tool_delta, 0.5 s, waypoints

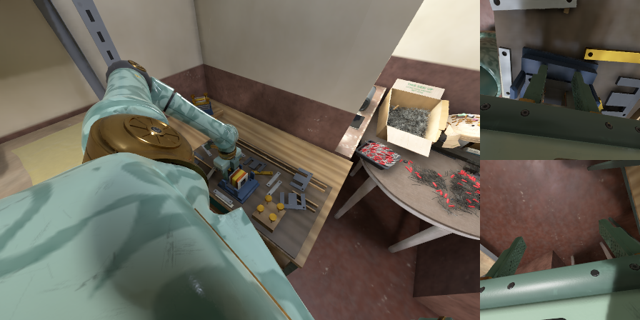R 375 462 -76, 1 100 0, -51 1 86, 110. L -45 570 435, 2 100 -1, 63 -1 78, 37. Base. Head 60 48. Camera 1438, 0 74 67, 100 0 0

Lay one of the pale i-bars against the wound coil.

R500500500 L503500489500500500500 B500500500 E499500
